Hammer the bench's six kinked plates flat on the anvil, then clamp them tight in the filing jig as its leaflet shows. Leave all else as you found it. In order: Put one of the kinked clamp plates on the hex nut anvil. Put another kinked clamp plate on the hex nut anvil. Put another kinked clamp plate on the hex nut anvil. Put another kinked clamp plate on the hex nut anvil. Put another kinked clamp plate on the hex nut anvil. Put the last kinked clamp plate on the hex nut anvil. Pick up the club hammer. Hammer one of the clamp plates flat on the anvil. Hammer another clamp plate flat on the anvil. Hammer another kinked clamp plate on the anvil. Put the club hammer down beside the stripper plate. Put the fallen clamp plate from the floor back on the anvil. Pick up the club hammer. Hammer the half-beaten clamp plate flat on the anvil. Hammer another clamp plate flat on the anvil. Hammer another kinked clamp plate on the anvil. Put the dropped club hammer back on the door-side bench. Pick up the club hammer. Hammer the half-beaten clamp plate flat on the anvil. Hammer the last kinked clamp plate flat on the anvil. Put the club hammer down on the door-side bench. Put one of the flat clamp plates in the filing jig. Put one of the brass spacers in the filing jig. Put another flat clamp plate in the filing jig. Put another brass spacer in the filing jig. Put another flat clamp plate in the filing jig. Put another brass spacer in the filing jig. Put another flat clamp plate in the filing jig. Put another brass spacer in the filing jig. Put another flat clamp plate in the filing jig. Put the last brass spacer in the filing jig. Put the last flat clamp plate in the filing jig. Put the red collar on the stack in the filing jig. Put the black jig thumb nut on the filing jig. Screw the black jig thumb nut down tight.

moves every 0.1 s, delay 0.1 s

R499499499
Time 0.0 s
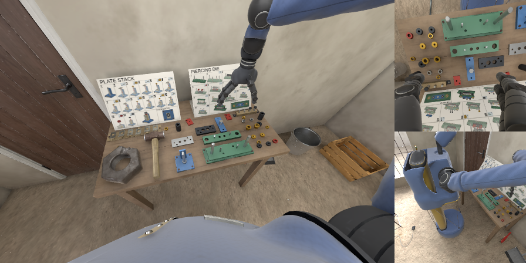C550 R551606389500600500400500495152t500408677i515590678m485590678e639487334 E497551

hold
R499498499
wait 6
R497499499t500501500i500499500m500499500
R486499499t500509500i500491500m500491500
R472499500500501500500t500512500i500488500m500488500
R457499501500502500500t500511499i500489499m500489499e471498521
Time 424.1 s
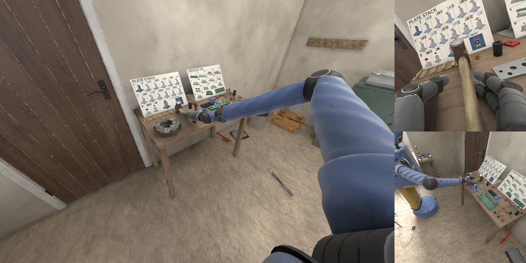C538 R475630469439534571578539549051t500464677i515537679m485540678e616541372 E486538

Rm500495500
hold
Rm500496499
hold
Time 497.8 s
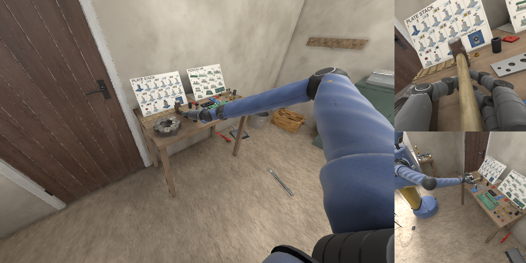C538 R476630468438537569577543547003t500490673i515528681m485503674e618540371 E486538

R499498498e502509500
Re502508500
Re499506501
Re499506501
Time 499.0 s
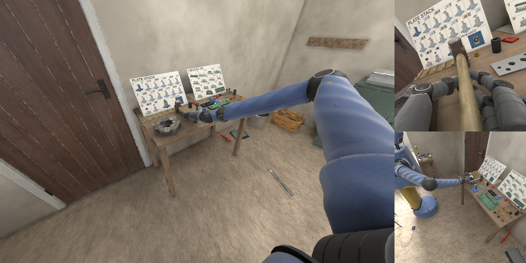C538 R476630468438535570577543547003t500490673i515528681m485503674e618541371 E486538

hold
hold
hold
R499497499500500499500t500514493i500473491m500494497
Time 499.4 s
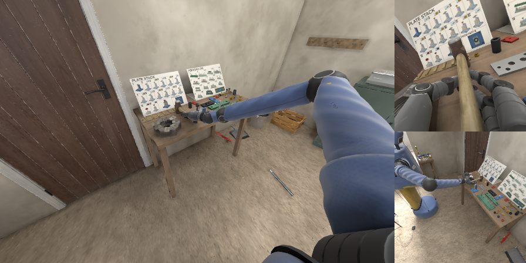C538 R476630467437534570577544547003t500490673i515528681m485503674e618542371 E486538

Rt500505498i500491498m500498499
Rt500499500i500501500m500501500
Rt500498500i500502500m500502500
Rt500497500i500502500m500503500
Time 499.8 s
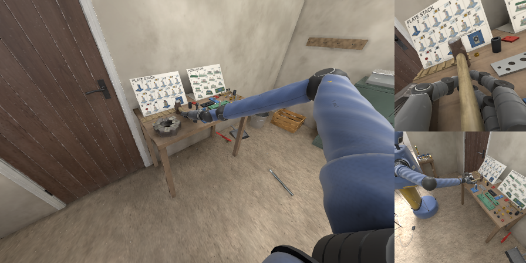C538 R476629468438537569577543547006t500489674i515530682m485504675e618540371 E486538

Rt500496500i500503499m500504500
Rt500485502i500507498m500520502
Rt500478502i500510497m500528502
Rt500481502i500505498m500531502
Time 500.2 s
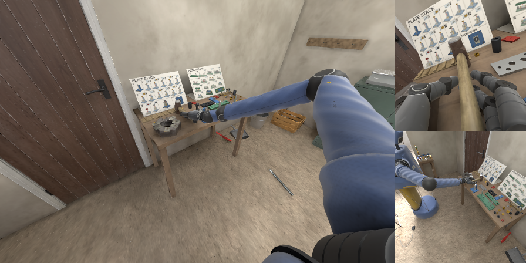C538 R476629468437536569577543547023t500479675i515535680m485515676e618541371 E486538

Ri500500498m500529500
Rt500495501i500497499m500509501
Rm500498501
Ri500498500m500492501
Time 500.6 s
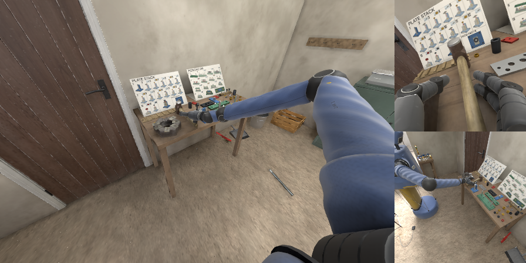C538 R476629468438535570577543547053t500464677i515537678m485543677e618541371 E486538

hold
hold
Rm500497500
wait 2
Rm500498500
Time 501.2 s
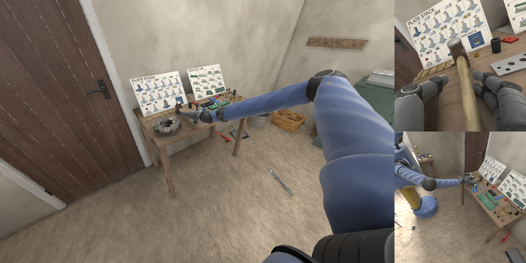C538 R476630468438535570577543547050t500463677i515536678m485536678e618541371 E486538

Rm500498500
hold
Rm500498500
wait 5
R502503496501501496500t500503500i500497500e500505501
R505507493504503494500t500506499i500496499m500496499e506513499
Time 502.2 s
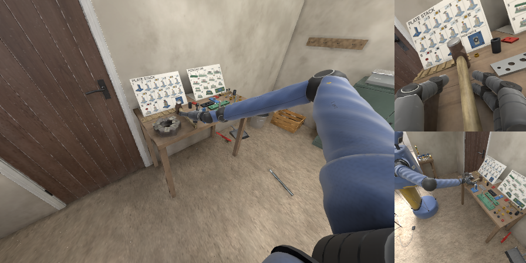C538 R477631468439536570578542547048t500464677i515535678m485535678e618542371 E486538

R506508492505503495500t500512497i500491498m500491498e504517499
R505507493505503497500t500501500i500499500m500499500
R502502496t500497501
hold
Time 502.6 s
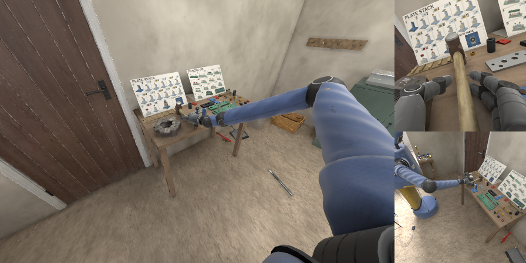C538 R479634465443534575582535546039t500469676i515531677m485531678e620547371 E486538

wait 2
Rt500499500
hold
R500499499
R501500500m500502501
hold
R500499499
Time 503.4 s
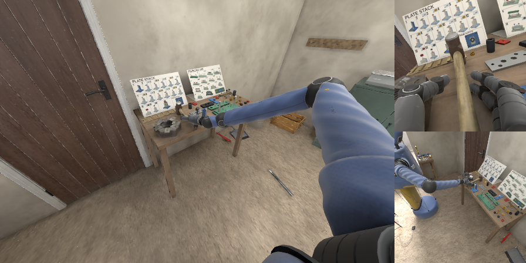C538 R479635466443534575582534546043t500466677i515532678m485531678e620547371 E486538

Rm500504500
hold
Rt500505500i500496500m500495500
Rm500496500
Rt500505500i500496500m500495500
Rt500505500i500496500m500495500
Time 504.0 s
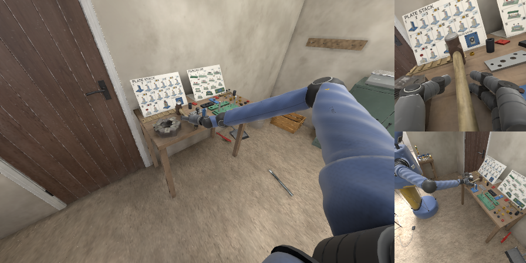C538 R479635466443534575582534546035t500471677i515529678m485528678e620547371 E486538

Rt500505500i500496500m500495500
Rt500505500i500496500m500495500
Rt500505500i500496500m500495500
Rt500505500i500496500m500495500
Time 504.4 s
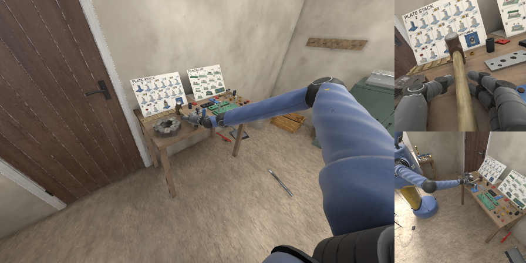C538 R479635466443534575582535546024t500477677i515524678m485522678e620548371 E486538

Rt500505500i500496500m500495500
Rt500505500i500496500m500495500
Rt500500499i500496500m500495500
Rt500502499i500499500m500499500
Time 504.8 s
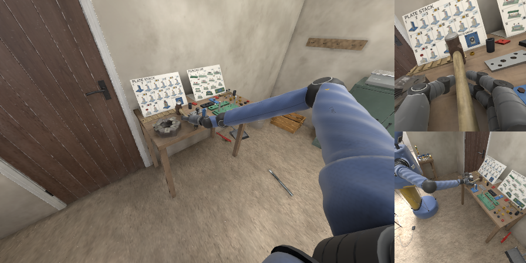C538 R479635465443534575582535546016t500480677i515521678m485517679e620548371 E486538

Rt500505498i500498499m500498499
Rt500509497i500496498m500497498
Rt500509497i500495498m500495498
Ri500494498
hold
Rm500495498
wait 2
Rt500509497i500491498m500493498
Rt500517493i500485495m500487495
Rt500525488i500479492m500481492
hold
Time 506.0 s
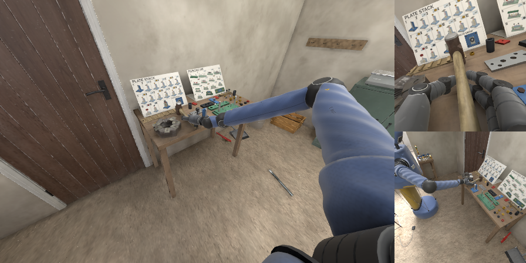C538 R479635466443534575582535546012t500483676i515521678m485515678e620548371 E486538

Ri500478491m500482492
hold
R499496499
R499482499500499500500
R500464499500498501500
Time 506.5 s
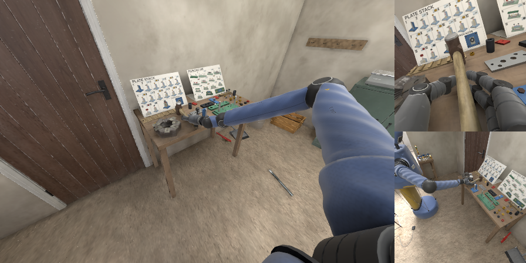C538 R479631465442534574581535547010t500484675i515521678m485512677e620547370 E486538

R500447498500498501500
R498433496502497502500t500523488i500478492e514471489
R493427486504496504500e514472488
R487436474504495505500t500519490i500473490m500482492
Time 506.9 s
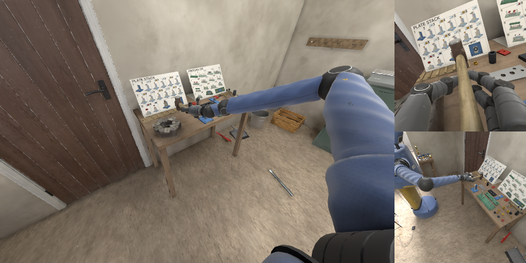C538 R478608461439536571579536549007t500490673i515527680m485513677e626533365 E486538

R480454460504495505500t500517492i500470489
R475469452504494505500
R472479445504494504500e502503499
R471481444504495505500e499503501
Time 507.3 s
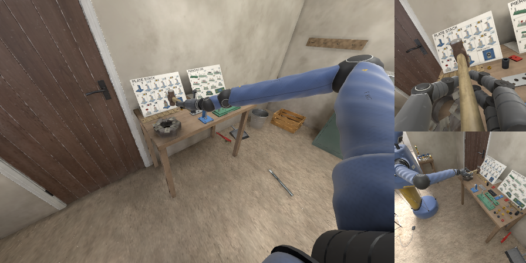C538 R470599445434535567575538554007t500490674i515527680m485512677e628528363 E486538

R470482443504495505500i500469487m500484492e496506503
R471484444505495505500e495508504
R473484448505496505500e494507505
R476485454504497505500e492509506
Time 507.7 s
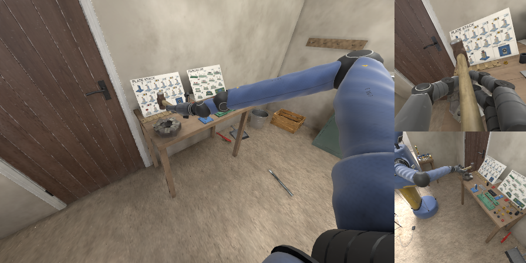C538 R459594422430533563571539558007t500490674i515527680m485512677e625525364 E486538

R480487463e493510506
R485490471504498504500e496510504
R491493483e501512502
R496494493e504513501
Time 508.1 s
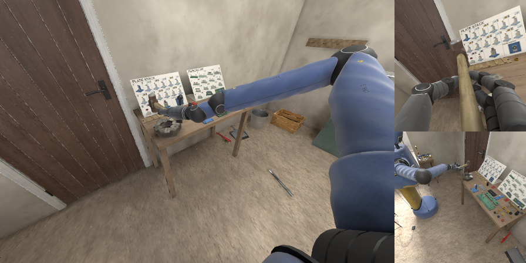C538 R454591411428532562570540559007t500490674i515527680m485512677e621522366 E486538

hold
R498495498505499504500
R498496497506499505500
R498495497506500505500
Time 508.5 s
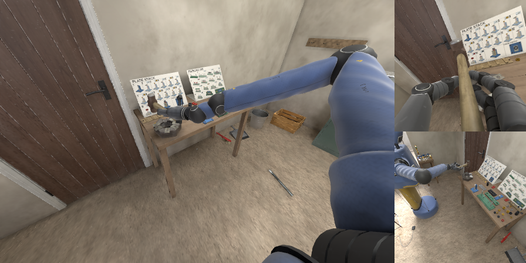C538 R453591411428531562569540560007t500490674i515527680m485512677e621524366 E486538

Rt500515492i500468487
R498494498505499504500
R498496498505499504500
R498496498
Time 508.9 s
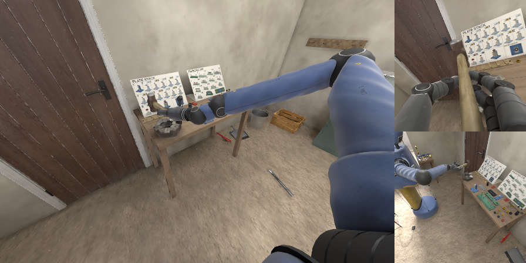C538 R454591411428529563569540561007t500490674i515527680m485512677e622525366 E486538

hold
R498495498505500504500
hold
R494496496505499504500
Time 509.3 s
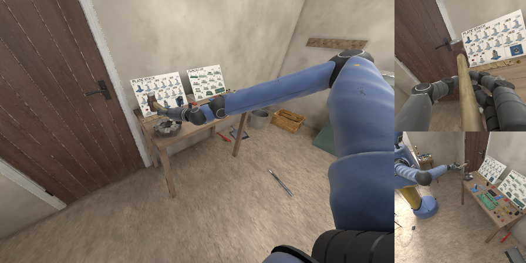C538 R453591411428528563569540561007t500490674i515527680m485512677e622526366 E486538

R486497492506499505500
R484497491506499505500
R489497494
R503531490500499500500e498512504
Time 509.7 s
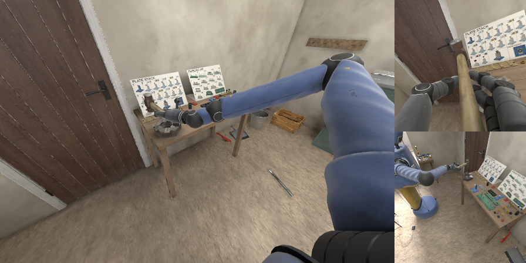C538 R449592409427526563568540562007t500490674i515527680m485512677e619529369 E486538

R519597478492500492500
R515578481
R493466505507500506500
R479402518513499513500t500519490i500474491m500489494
